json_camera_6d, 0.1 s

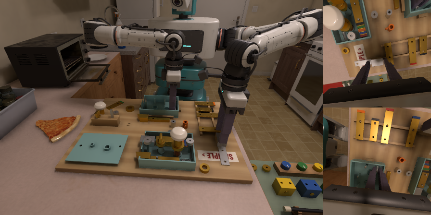R 44 -3 706, 0 84 54, -8 53 -84, 11. L 197 84 562, 0 85 53, 13 -53 84, 53. Base. Camera 1331, 0 -85 -53
{"right": {"position": [0.044, -0.003, 0.706], "rotation": [0.997, 0.044, -0.063, -0.077, 0.534, -0.842], "gripper": 0.011}, "left": {"position": [0.197, 0.084, 0.562], "rotation": [-0.992, -0.068, 0.107, 0.126, -0.527, 0.841], "gripper": 0.053}, "base": [0.000, 0.000, 0.000]}

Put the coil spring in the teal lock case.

{"right": {"position": [0.042, -0.001, 0.708], "rotation": [0.997, 0.038, -0.067, -0.077, 0.528, -0.846], "gripper": 0.008}, "left": {"position": [0.197, 0.084, 0.562], "rotation": [-0.992, -0.068, 0.107, 0.126, -0.527, 0.841], "gripper": 0.053}, "base": [0.000, 0.000, 0.000]}
